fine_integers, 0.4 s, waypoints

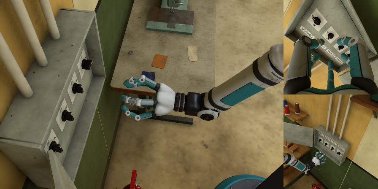R 500 -574 1289, 70 -71 0, 71 70 11, 66, tips 0 -41 146, 39 -13 147, 24 33 146, -24 34 146, -39 -12 146. Camera 759 -139 2004, -34 -47 -82, -81 59 0
50011,-57399,128904,6924,14374,-5333,6593,0,-4101,14642,3924,-1286,14651,2394,3262,14629,-2423,3359,14616,-3858,-1227,14642

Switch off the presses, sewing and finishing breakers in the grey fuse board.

done
